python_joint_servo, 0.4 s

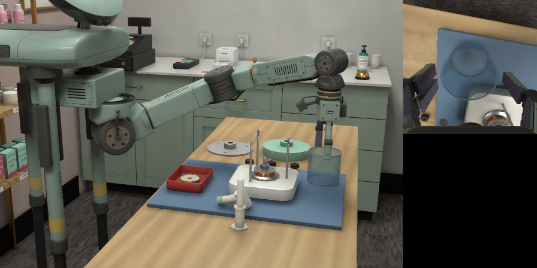R joints -39 110 83 63 75 105 144, 833 58 103, 0 0 -100, 15 -99 0, 103. Torso joints 603. Base. Camera 879 -1408 564, -25 93 -28, 96 26 0
arm.servo_j([-0.682, 1.922, 1.456, 1.102, 1.304, 1.827, 2.512])
arm.gripper.move(0.103)
torso.move(0.603)
base.move(0.000, 0.000, 0.000)

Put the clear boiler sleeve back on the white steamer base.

arm.servo_j([-0.699, 1.912, 1.487, 1.141, 1.292, 1.785, 2.500])
